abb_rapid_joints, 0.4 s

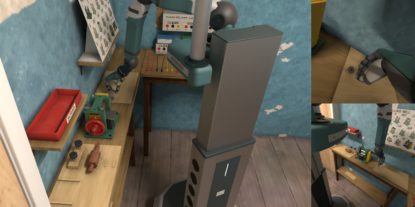R joints -39 76 96 -30 -5, 475 348 60, 4 -3 -100, 74 68 1, 17, tips 15 30 124, 23 62 125, 6 62 125. Torso joints 936. Base. Camera -790 652 890, 74 -33 -58, -39 -92 2
MoveAbsJ [-38.7,76.3,95.6,-29.6,-4.9], vmax, fine, tool0;
g_MoveTo 16.6;
Set_thumb [15.3,30.3,123.9];
Set_index [23.4,61.8,125.4];
Set_middle [6.1,62.1,124.8];
Set_torso [935.5];
Set_base [0.0,0.0,0.0];

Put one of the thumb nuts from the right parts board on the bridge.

MoveAbsJ [-45.9,65.7,112.7,-38.3,-4.9], vmax, fine, tool0;
g_MoveTo 1.6;
Set_thumb [17.0,48.4,118.4];
Set_index [21.8,52.2,122.4];
Set_middle [5.8,53.6,121.0];
